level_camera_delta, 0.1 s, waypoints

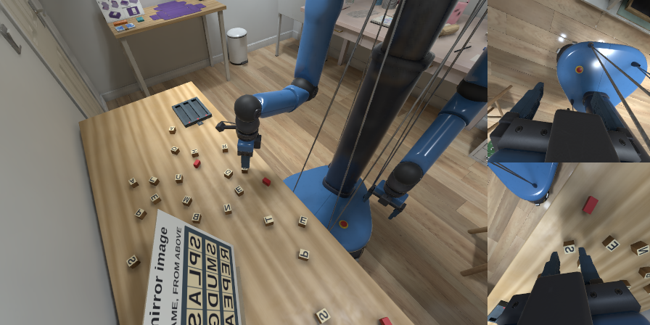R -26 602 507, -7 100 1, -12 0 -99, 39. L 491 823 422, 0 100 0, -67 0 74, 94. Base. Camera 1448, -4 77 63, 100 6 0

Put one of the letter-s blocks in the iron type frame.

R502500499500500500500 L500500500500500501500 B500501500
